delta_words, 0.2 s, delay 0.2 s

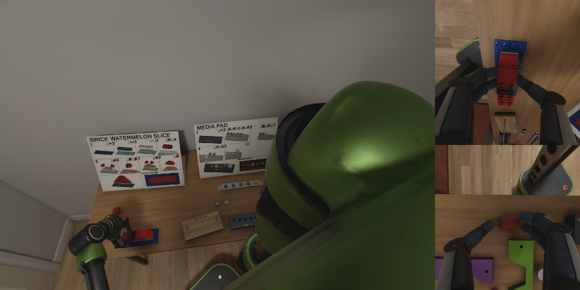R 372 904 302, 6 92 -39, -97 -3 -23, 44, tips 0 -31 145, 12 30 146, -12 30 147. L -379 889 206, 16 99 -3, -10 4 99, 25, tips 0 21 144, 12 -22 146, -12 -21 145. Base. Camera 1815, 0 79 61, 100 0 0

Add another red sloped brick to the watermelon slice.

R left 1 away 1 tipaway 0 open 1t500500500i500499500m500500500 L down 1 tipaway 0 open 1t500502500i500498500m500498501 B500500500
